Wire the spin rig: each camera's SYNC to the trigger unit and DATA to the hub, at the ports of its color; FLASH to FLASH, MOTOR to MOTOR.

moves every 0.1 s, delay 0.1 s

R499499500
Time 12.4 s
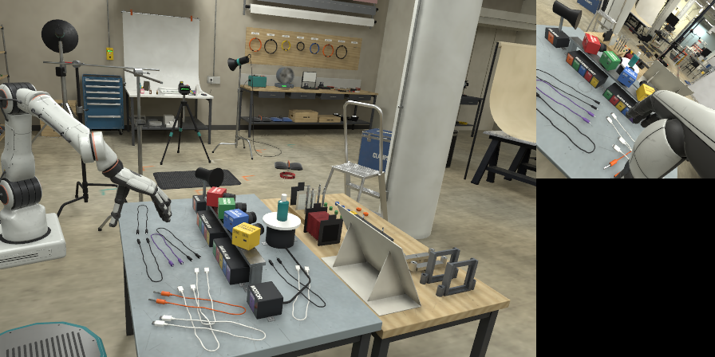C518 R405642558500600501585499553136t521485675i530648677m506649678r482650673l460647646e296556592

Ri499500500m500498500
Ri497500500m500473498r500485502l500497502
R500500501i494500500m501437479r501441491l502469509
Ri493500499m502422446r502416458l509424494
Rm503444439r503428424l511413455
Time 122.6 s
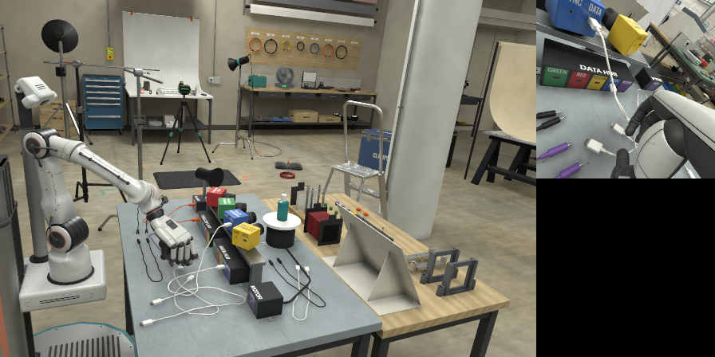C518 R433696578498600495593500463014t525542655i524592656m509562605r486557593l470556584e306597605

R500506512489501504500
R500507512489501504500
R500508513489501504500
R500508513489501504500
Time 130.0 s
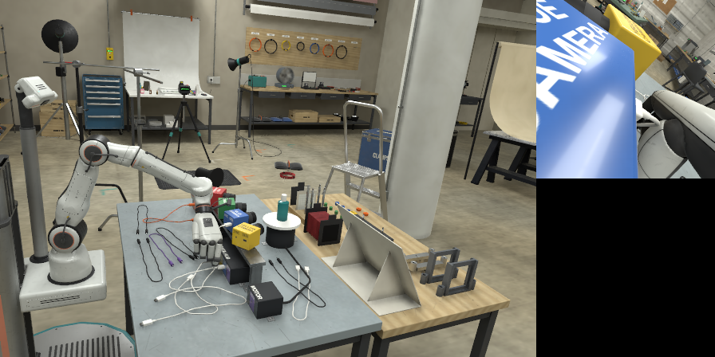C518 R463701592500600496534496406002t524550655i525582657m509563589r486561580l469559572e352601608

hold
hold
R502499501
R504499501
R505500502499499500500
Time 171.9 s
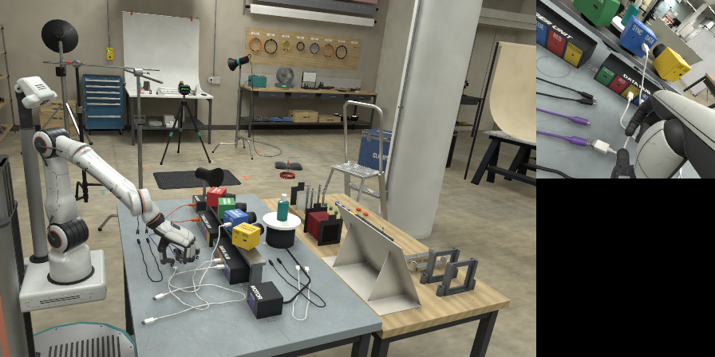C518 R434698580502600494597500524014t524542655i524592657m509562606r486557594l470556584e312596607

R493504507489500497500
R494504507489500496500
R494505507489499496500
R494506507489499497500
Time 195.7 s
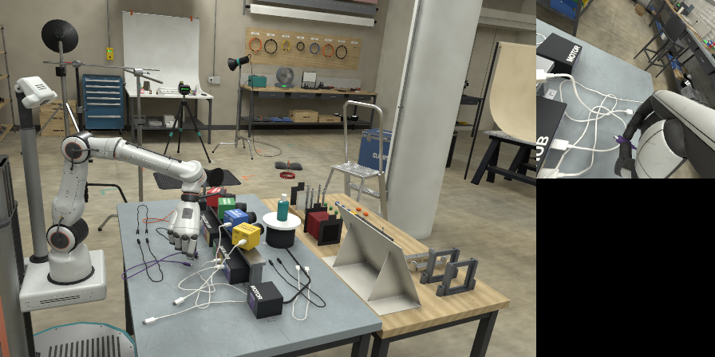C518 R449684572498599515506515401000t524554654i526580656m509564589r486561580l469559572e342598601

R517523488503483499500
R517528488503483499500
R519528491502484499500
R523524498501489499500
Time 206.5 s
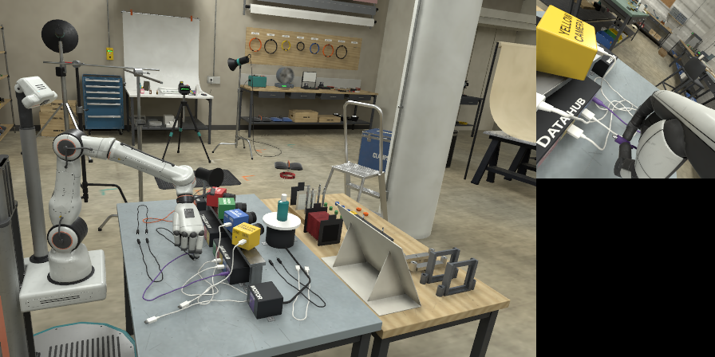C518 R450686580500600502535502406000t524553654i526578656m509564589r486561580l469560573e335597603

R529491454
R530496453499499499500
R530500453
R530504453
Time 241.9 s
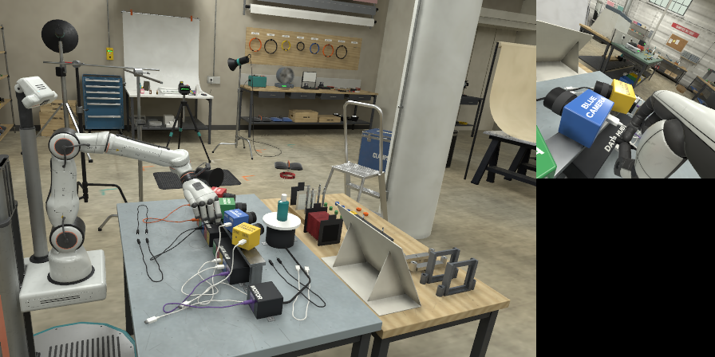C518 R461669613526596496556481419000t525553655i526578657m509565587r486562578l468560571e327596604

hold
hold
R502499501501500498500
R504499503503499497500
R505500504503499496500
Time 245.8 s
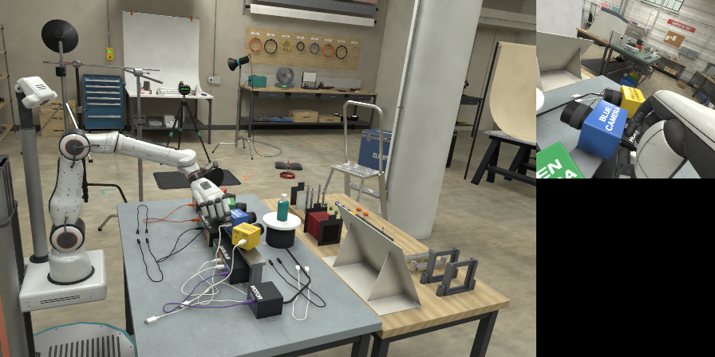C518 R470669619531595499552482417010t524544655i525590657m509562603r486559589l469556582e334597607

Rl501500502
R499498500r500499502l501500502
R496492499r500499502
R492485497
R487478491r500499501
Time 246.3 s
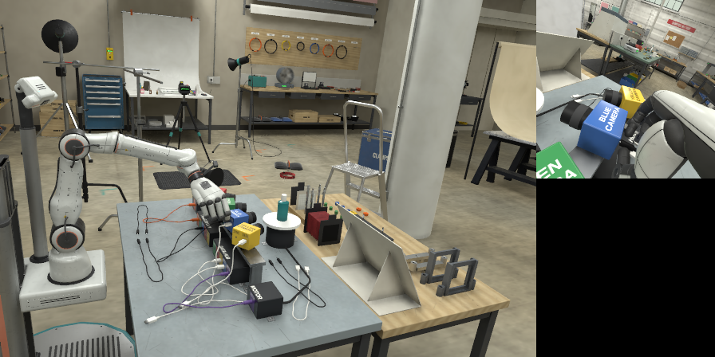C518 R469667619532595499552482417010t524544655i525589657m509562605r486558593l470556585e332596606

R485476487
R486478487
R489484490
R494492494
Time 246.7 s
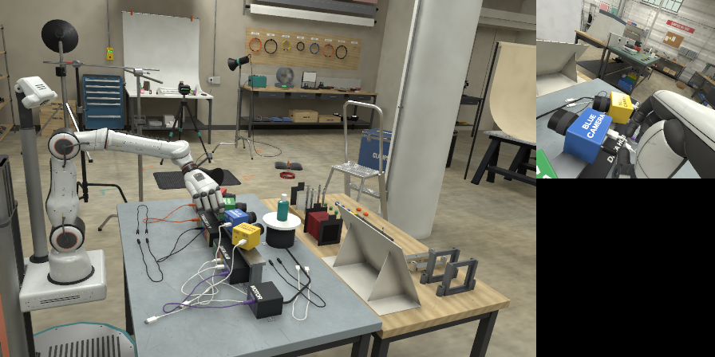C518 R463658615532595499552482417010t524544655i525589657m509562605r486557593l470556585e324596603

hold
hold
hold
hold
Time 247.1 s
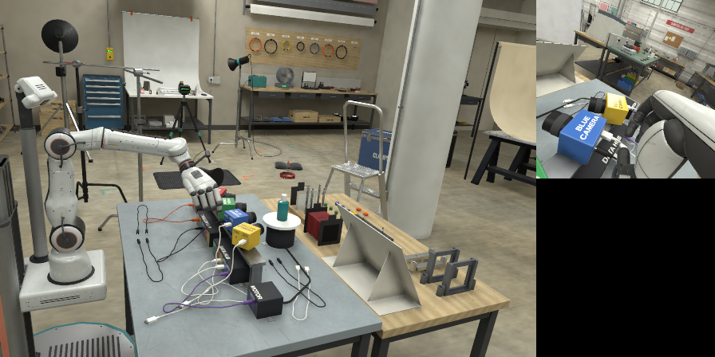C518 R462657614531595499552482417010t524544655i525589657m509562605r486557593l470556585e324596603

hold
R500501500497500501500
R500503500493501503500
R501505501490501505500
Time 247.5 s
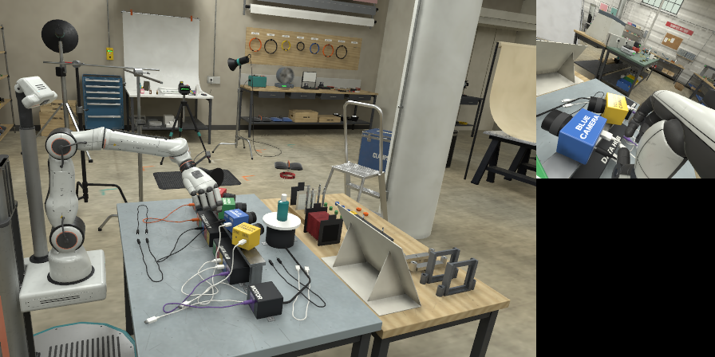C518 R462657613529595494552479417010t524544655i525589657m509562605r486557593l470556585e326596604

R501508502488500507500
R502513502487500507500
R502517502488501506500
R503518503493501503500
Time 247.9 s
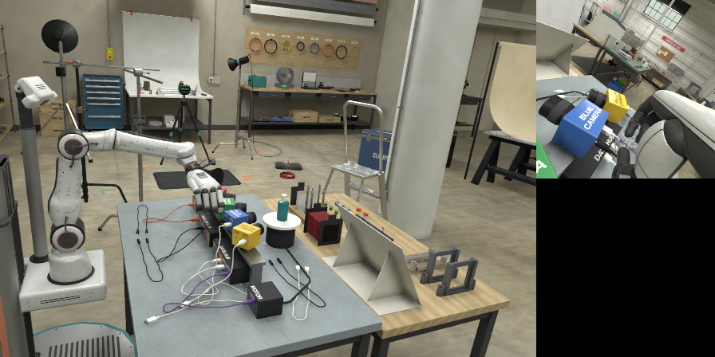C518 R462663613519595477554470421010t524544655i525589657m509562605r486557593l470556585e335597608

R503518503
R503517502
R502513501500500500500
R501507501
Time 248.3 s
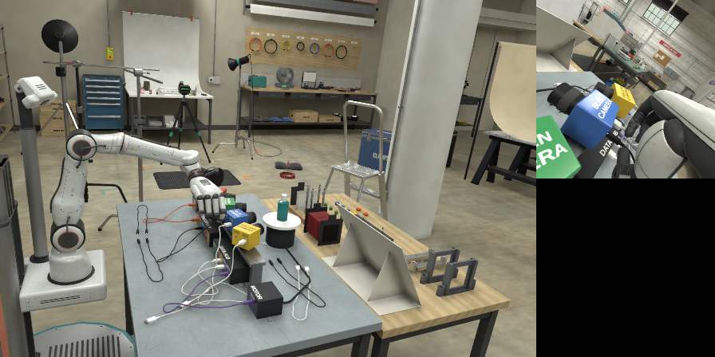C518 R463670614518595475554469422010t524544655i525589657m509562605r486557593l470556585e339598610

R500502500
hold
hold
Rt500503500i500497500
Rt501505500i501495500
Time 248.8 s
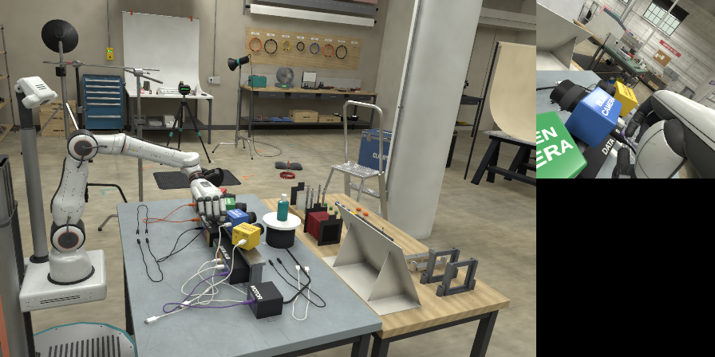C518 R464671615518595475554469422009t524545655i525589657m509562605r486557593l470556585e339598610

Ri501495500
Rt500503500i500495500
Rt500502500i500495500
Rt500503500i501495500
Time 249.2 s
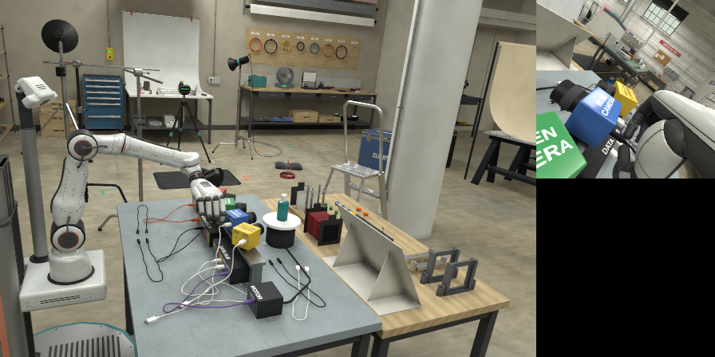C518 R464671615518595475554469422002t524549655i525582657m509562605r486557593l470556585e339598610

Rt500503500i501495500
Rt500504500i501495500m499500501
Rt500504500i500495500
Rt500504500i500500499
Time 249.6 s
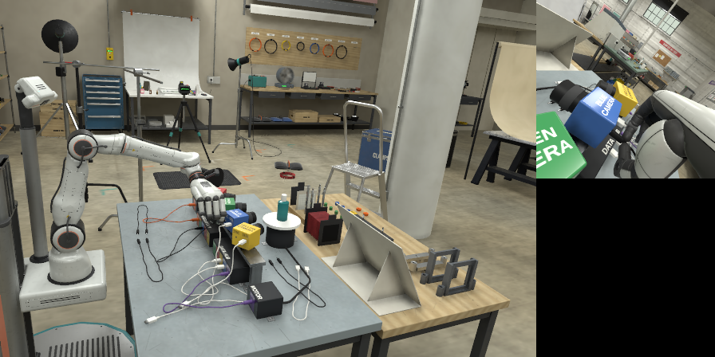C518 R464671614518595475554469422000t524553655i526578658m509562605r486557593l470556585e339598610

R499499500t501504498i501494497l500500499
Rt502514492i503485491m500500496r500500497l500500497
Rt503522486i505476485r500500496l501500496
Rt504525485i505475483m500500495r500500496l501501496
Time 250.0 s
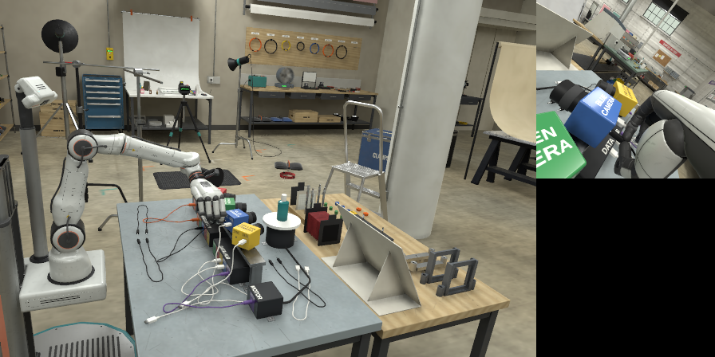C518 R463670614518595475554469422000t525556654i527576656m509562602r486557591l470556582e339598610

Rm500500495r500500496l501501496
Rt503521488i504479487r500500496l501501496
Rt503519490i504482489m500500496r500501496
Rt502516492i503484491m500500496r500501496l500501497
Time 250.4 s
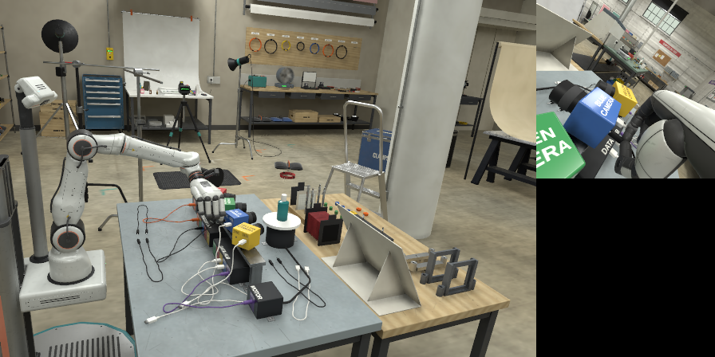C518 R463670614518595475554469422000t525556654i527574656m509562597r486557586l470557578e339598610

Rt502513493i503486492m500500496l500501497
Rt501511494i502489494m500501498r499502498l500501499
R501499501t501508496i502491496m500501500r499501500
R503497503t501505498i501494498m500500502r499501502l500499502
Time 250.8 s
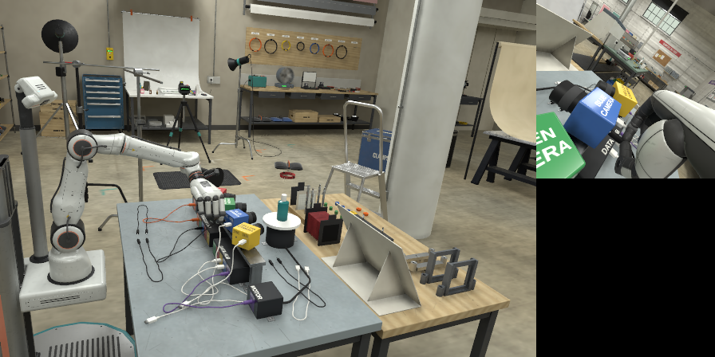C518 R463670615518595475554469422000t524555654i527575656m509563594r486559583l470558576e339598610

R505497504t501503499i501496499m500499504r500500503l501499503
R507497506t501504498m500499505r500500504l501499503
R508498508i501495497l501499503
R508498509t502506497i501493496
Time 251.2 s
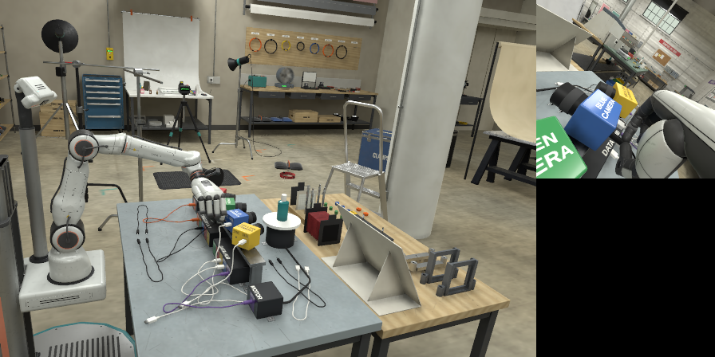C518 R465669616518595475554469421000t520553656i526576658m509562599r486558587l470557579e341598611

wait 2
R503500503t504509495i502489494l500500499
hold
R502500502t504511495i502488494m500500499
R501500500
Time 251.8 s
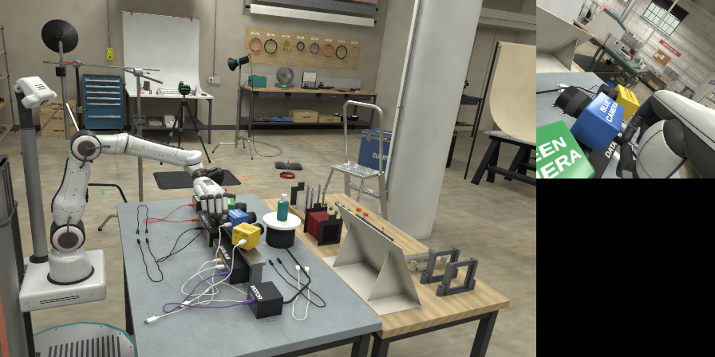C518 R466669617518595475554469422000t521553656i526578659m509562599r486558588l469556579e341598612

R499499499i503487493r500500499
Rt505513494i503486492m500500499
R499500499
Rt503514493i502485491r500500499l501501499
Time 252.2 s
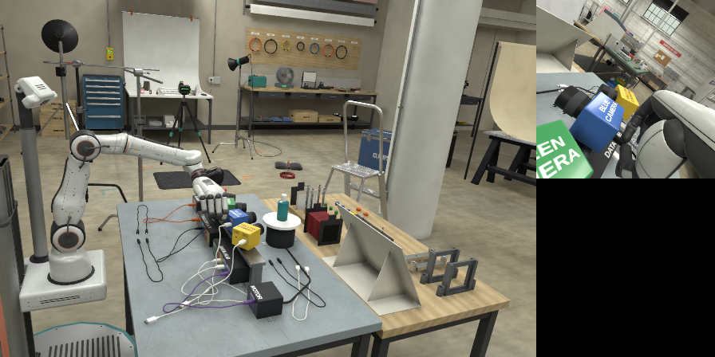C518 R466669616518595475554469422000t522553656i527577659m509562598r486558587l469556579e341598611

hold
Rt502511495i502488494m500500499
Rt501504498i501496498l500499500
Rt500499500i501500500m500500501r500500501l500499501
Rt500498500i500502500m500500501
Rt500498500i500503500
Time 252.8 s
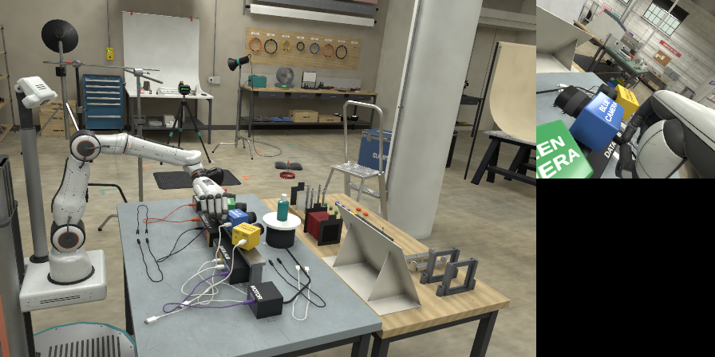C518 R466669616518595475554469422000t522552656i526578659m509562598r486558587l469556579e341598611

Rt500497500i500503500
Rt501495500i500507500m500500501r500500501l500500501
Rt502491499i499511498m500500503r500500503l500500502
Rt502494499i499508498m500500506l500500502
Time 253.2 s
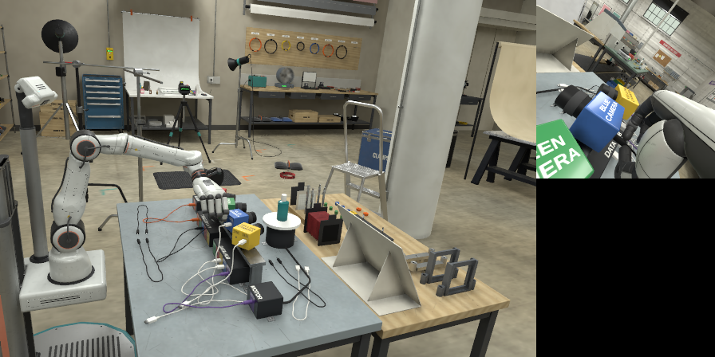C518 R466669616518595475554469422006t523546656i526586658m509562599r486558589l469556580e341598611

Rt501498499r500500503l501499503
Ri499500500m499500504r500500503l501500502
Rl501500502
Rr500499502l501500502
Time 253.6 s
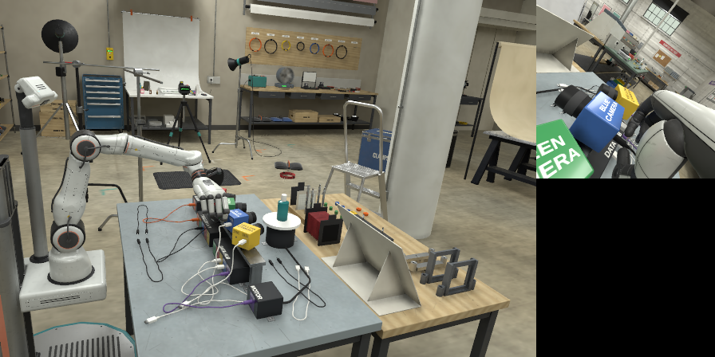C518 R466669616518595475554469422010t524544655i525590657m509561605r486558593l470556584e341598611

Rm500500501
R499498500
R497491500
R493484499
R488478493
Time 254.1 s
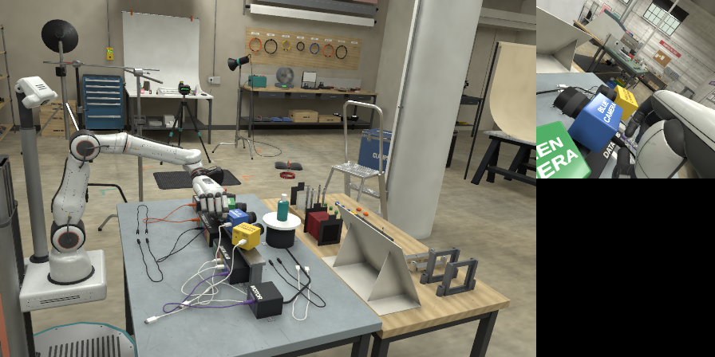C518 R464666616518595475554469422010t524544655i525590657m509561605r486557594l470555585e339598611

R484476486
R485479485
R489485488
R494492493
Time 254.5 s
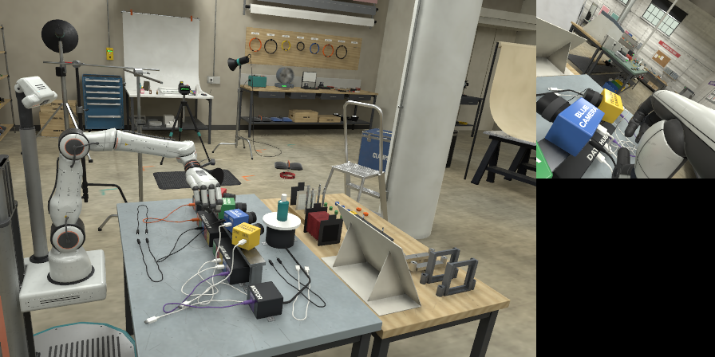C518 R458657611519595475554469422010t524544655i525590657m509561605r486557594l470555585e332596607

hold
hold
hold
hold
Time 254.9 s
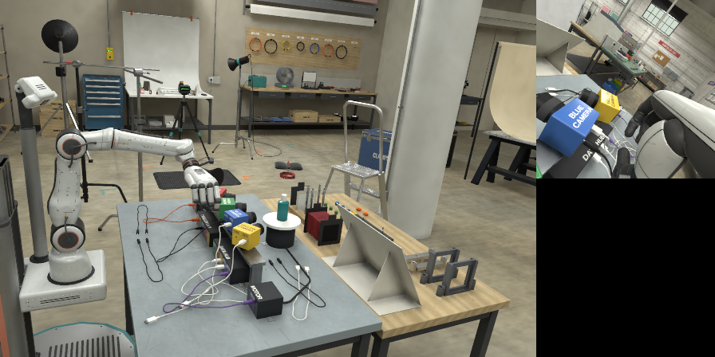C518 R458657611518595475554469422010t524544655i525590657m509561605r486557594l470555585e331596606

R503505503502499498500i500499499
R507512506503498496500
R509518506503498497500
R508522505502499498500i500499500
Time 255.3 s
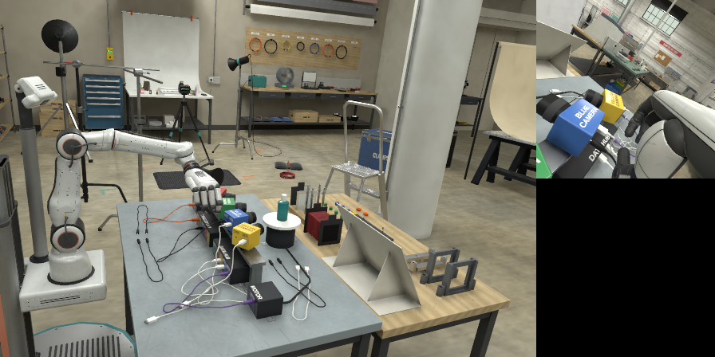C518 R461661613522595478555470422010t524544655i525589656m509561605r486557594l470555585e332596607

R506520503501500498500
R503515503
R502512502
R502510501
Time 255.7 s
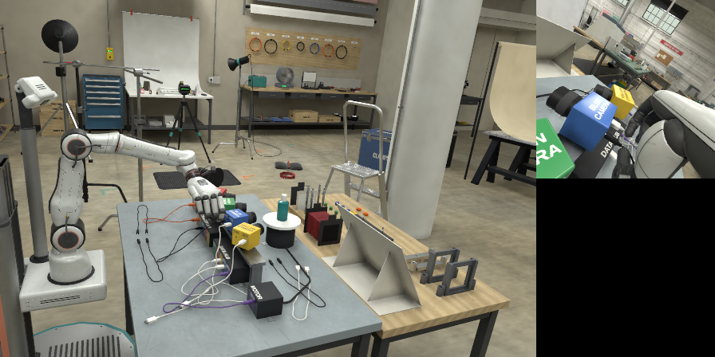C518 R463669614524595479554469422010t524544655i525589657m509561605r486557594l470555585e335597608

R501506500
hold
hold
Rt500503500i500497500
Rt501505500i501495500
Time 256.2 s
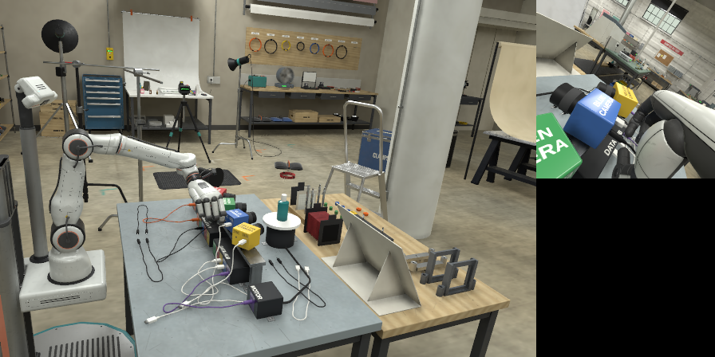C518 R464671615524595479554469422009t524545655i525589657m509561605r486557594l470555585e335597608

hold
Rt500504500i500495500
Ri500495500
Rt500502500i500495500
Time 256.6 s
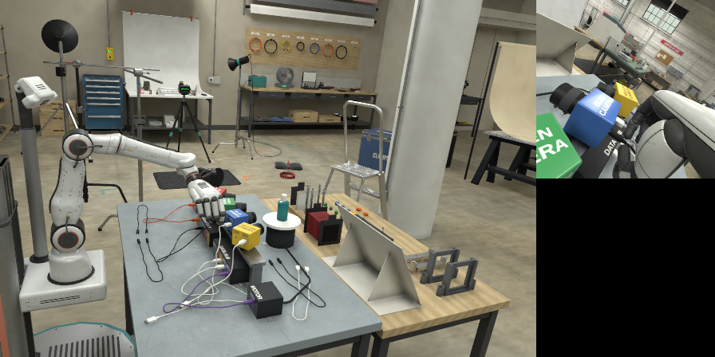C518 R464671615524595479554469422001t524550655i525583657m509561605r486557594l470555585e335597608

Rt500503500i501494500
Rt500504500i501494500
Rt500504500i501494500
Rt500504499i500499499
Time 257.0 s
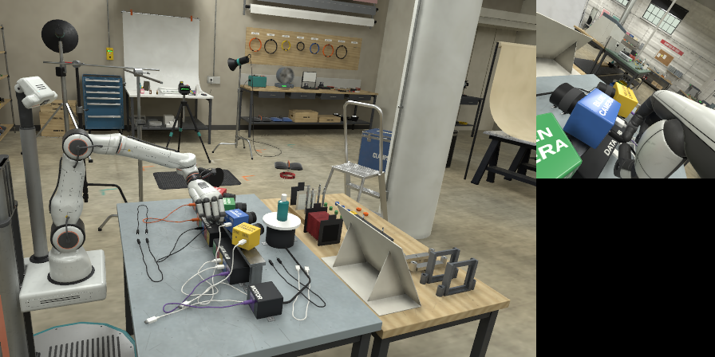C518 R464671615524595479554469422000t524553655i526577658m509561605r486557594l470555585e335597608

Rt501504498i501494497
R499500500t502514492i503485491m500500497r500500497l500501497
Rt504523487i505477485m500499495r500500496l501500496
Rt504525485i504475483r500500496l501500496
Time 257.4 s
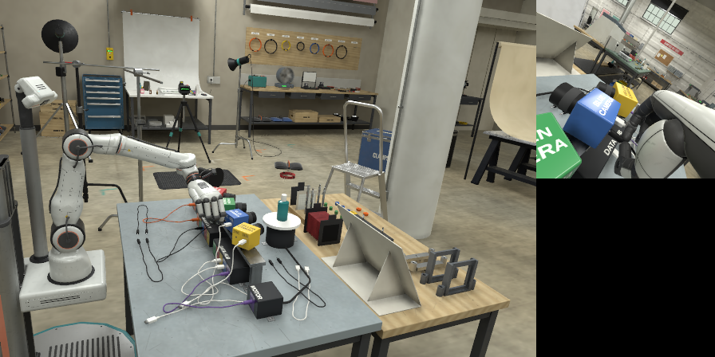C518 R463671614524595479554469422000t525556654i529576657m509561603r486557591l470556582e335597608

Rm500500495r500500496l501501496
Rm500500495r500500496l501501496
Rt503520489i504479487r500500496
Rt503518491i504482489m500500496r499501496l500501497
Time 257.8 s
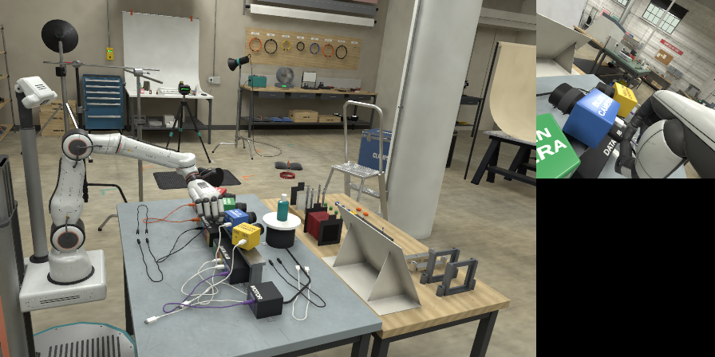C518 R463670614524595479554469422000t525557654i527574656m509561597r487557586l471557578e335597608

Rt502515492i503484491m500501496l500501497
Rt502512494i503486493
R502500501t501510495i502489494m500502500r500502499l500501500
R503499502t501507497i502491496m500501502r500501501l500500501
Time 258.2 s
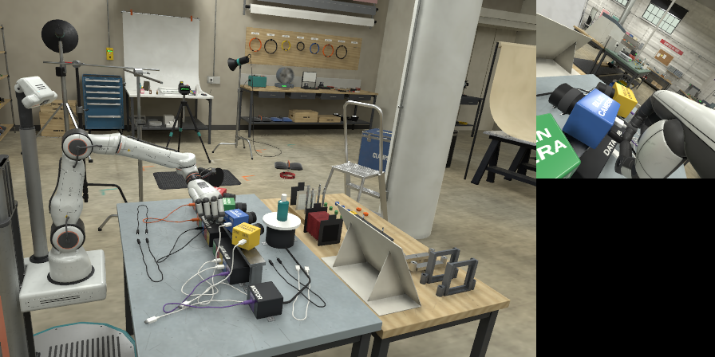C518 R464670614524595479554469421000t524556654i526574657m509562593r486558583l470558575e335597608

R504499503t501504498i501494497m500500503r500501502l500499503
R505499504t501503498i501496498m500499504r500500503l501498503
R505499504t501504498i501495498m500500504r500499504l501499503
R504499503500499500500m500500504l501499503
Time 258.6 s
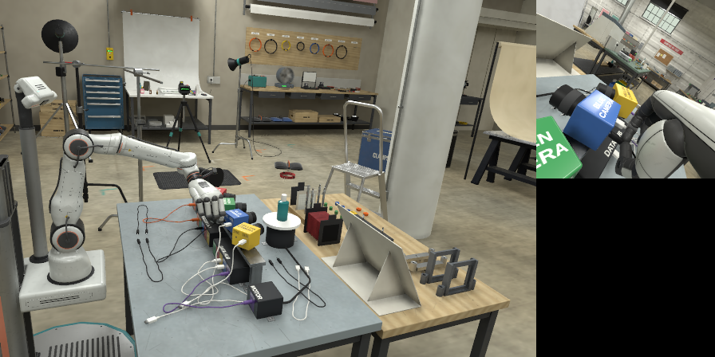C518 R464670615523595479554469421000t523555654i526575657m509562597r486558587l470557578e336597609

hold
hold
R505500503t502505498i501493497
R506499504
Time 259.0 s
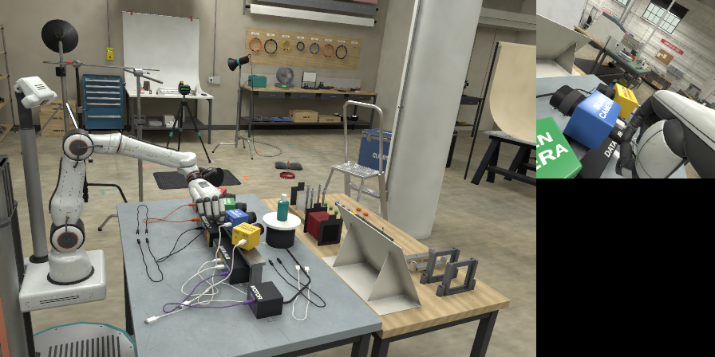C518 R464670615524595480554470421000t523555655i526575657m509562599r486558588l470556580e336597609

Rt502506497i501492496l500500499
R505500504t503507496
Rt504508496i502491495m500500499r500501499
hold
Rt504509496i502490495l501501499
R506500505
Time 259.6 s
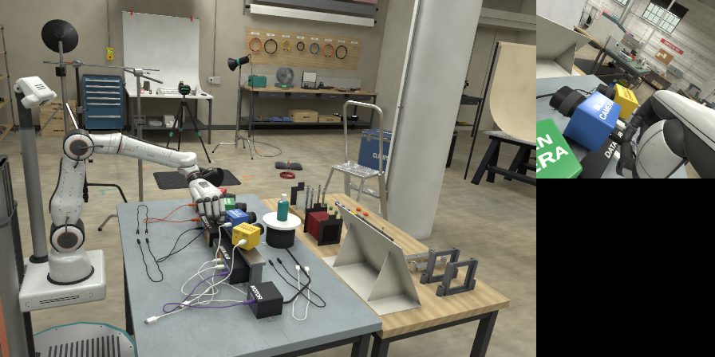C518 R465670615524595480554470421000t522555655i526575657m509562598r486558588l470556579e337597609

R507500505t504510495i502489494m500501499r499500499
R507500505
Rt504511494i502488493m500500499r500500499l500500499
hold
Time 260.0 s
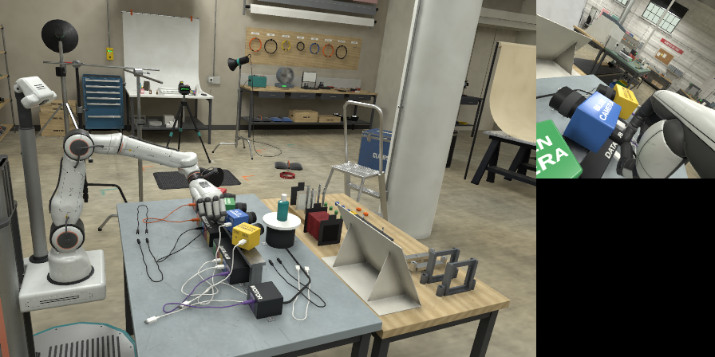C518 R465670615524595480554470421000t521556655i526575657m509562597r486558587l470557578e337597609

Rt505513493i503487492m500500499r500500499
hold
R507500506t505514493i503485491m500500498r500501499l501500499
R508500508
hold
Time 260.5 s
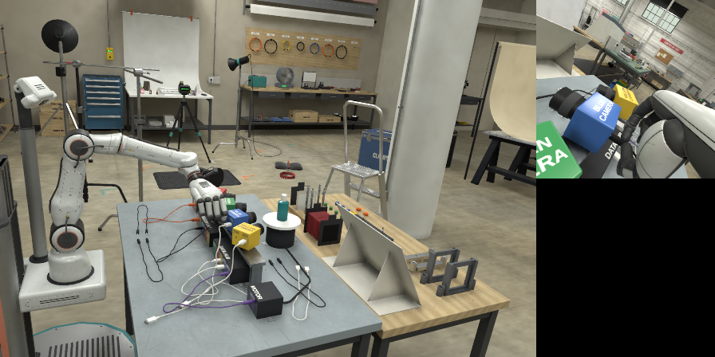C518 R466670615524595480553470421000t519555655i529576657m509562596r486559586l470557578e338597609

Rt507516491i501483490r499500499l500501499
hold
Rt508517490i502482489m500501499r499500498
R504501505
R501500502t509519490i503481489l501500499
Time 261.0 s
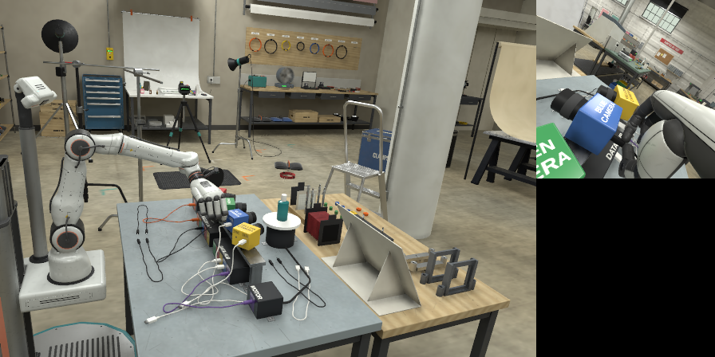C518 R466669615524595480553470421000t517555655i527576657m509563595r485559584l469558576e338597609

R499500499
R499500499t509520489i504480488m500500499r500501499
R499500500
Rt509521488i504479487m500500498r500501499l500500499
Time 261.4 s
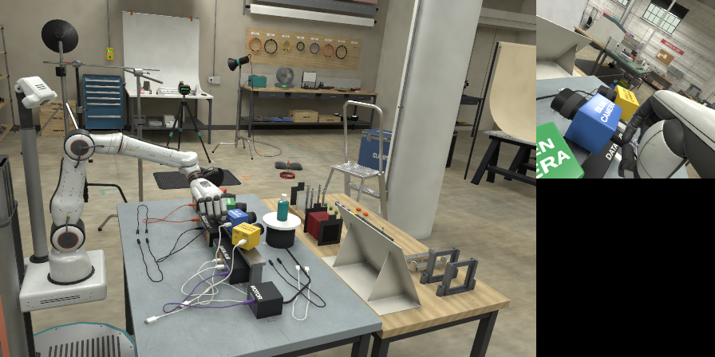C518 R466669615524595480554469422000t519554655i527575658m510563593r486560583l469558575e337597609

hold
Rt509522487i504479486r500500499
Rt507515491i502487490m499500503r500499502l501500502
Rt506501496i500502496m500497506r500501505
Rt505491499i498513499m499499511r500500506l501498508
Rt505489500i498514500r500499504
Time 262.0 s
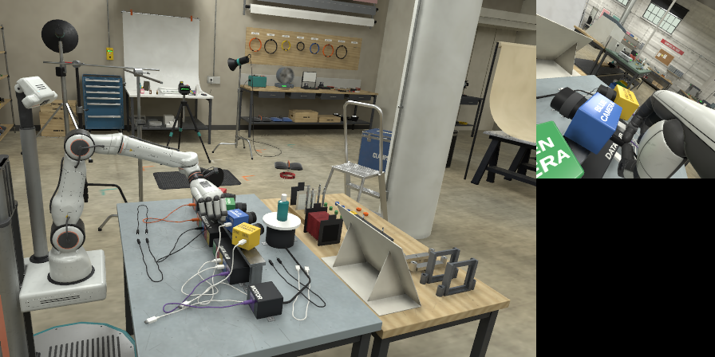C518 R465670615523595479554470422000t520553653i526578654m509561599r486560587l469557578e337597609

Rt505488502i498513502m500501506r500499503
Rt502495501i499504501m500500503r500500503l500500503
Rt500499500m500500502r500500503l501500502
Rt499502500
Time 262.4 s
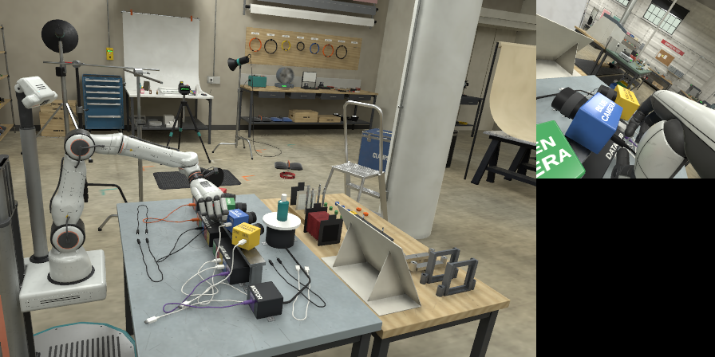C518 R466670615524595479554469422012t525543655i525590657m509561605r486559591l469556584e337597609

Ri500499500r500499502
R499498499t500501500
R496492499r500499501
R493484499r500499501
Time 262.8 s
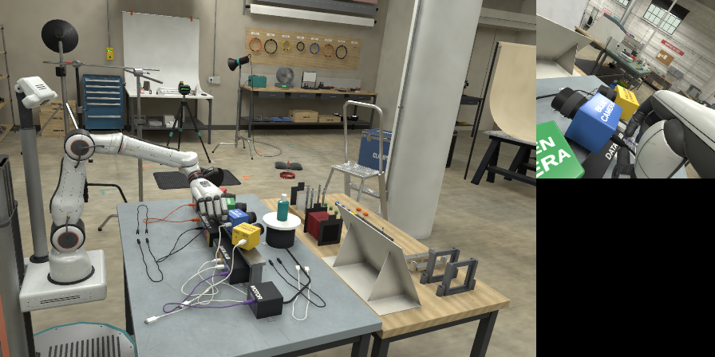C518 R465668615524595479554469422010t524544655i525590657m509561605r486558593l470556585e336597609

R488478493
R484476487
R485479485
R489484488
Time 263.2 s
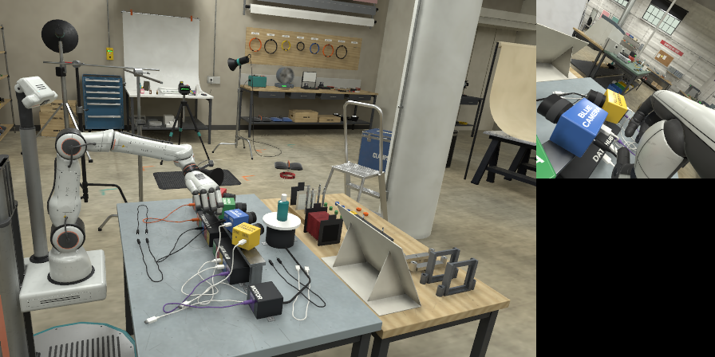C518 R459659611524595480554469422010t524544655i525590657m509561605r486557594l470556585e329596605

R494492493
hold
hold
hold
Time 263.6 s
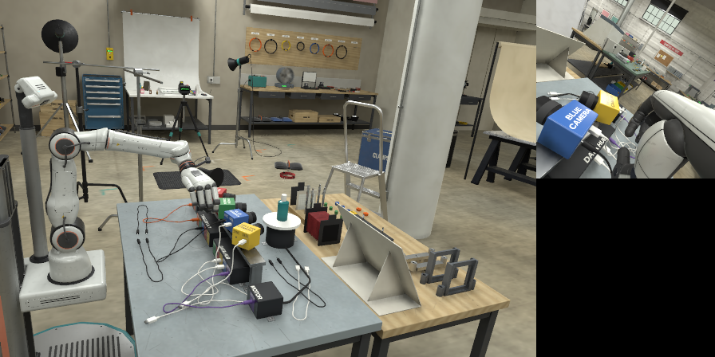C518 R458657609524595479554469422010t524544655i525590657m509561605r486557594l470556585e327596604

R500499500
hold
hold
R500500500
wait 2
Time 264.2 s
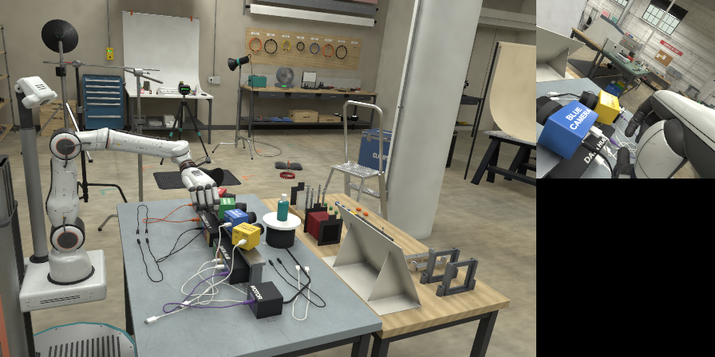C518 R458657610524595479554469422010t524544655i525590657m509561605r486557594l470556585e327596604

hold
R504504504501500501500i500499500
R509510508502500501500
R511517509502500501500
R510520508501500501500
